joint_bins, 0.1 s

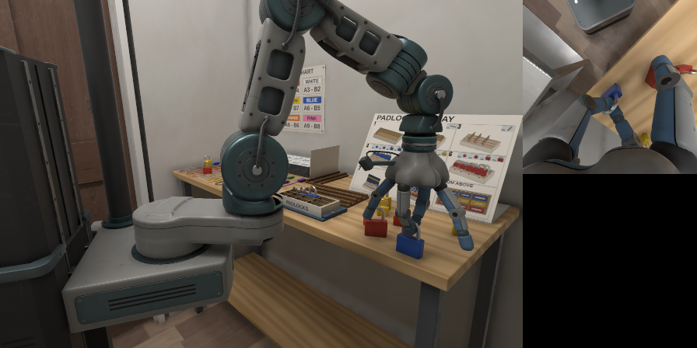R joints 25 -18 9 120 0 52 -30, 531 -110 884, 0 0 -100, 92 38 0, 0, tips 0 -4 157, 99 0 155, 0 5 156, -99 0 155. Torso joints 530. Base. Camera 90 -571 1146, 26 94 -24, 96 -27 -4

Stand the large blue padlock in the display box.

128 128 128 128 128 128 128 0 128 128 128 128 128 128 128 126 127 128 128 128 128 128 128 128
